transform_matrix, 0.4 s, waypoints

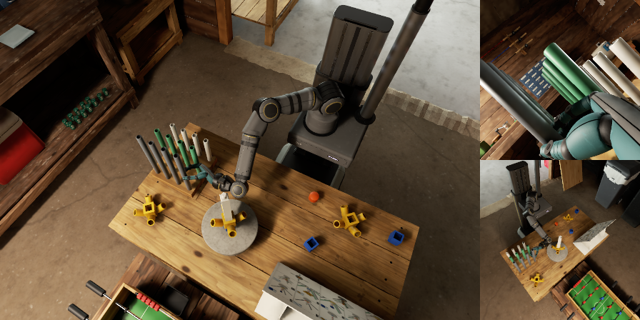R 568 -356 880, 71 -70 7, -70 -71 0, 15, tips 13 25 107, 19 53 106, 3 52 107. Base. Camera 918 120 1918, -42 -27 -87, -49 87 -3
matrix: -0.045 -0.701 0.712 0.568 0.049 -0.713 -0.699 -0.356 0.998 0.003 0.066 0.880; gripper: 0.015; thumb: 0.013 0.025 0.107; index: 0.019 0.053 0.106; middle: 0.003 0.052 0.107
base: 0.000 0.000 0.000

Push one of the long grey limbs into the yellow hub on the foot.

matrix: -0.047 -0.701 0.711 0.568 0.049 -0.713 -0.700 -0.356 0.998 0.002 0.068 0.894; gripper: 0.000; thumb: 0.012 0.051 0.099; index: 0.017 0.041 0.102; middle: 0.003 0.039 0.102
base: 0.000 0.000 -0.001
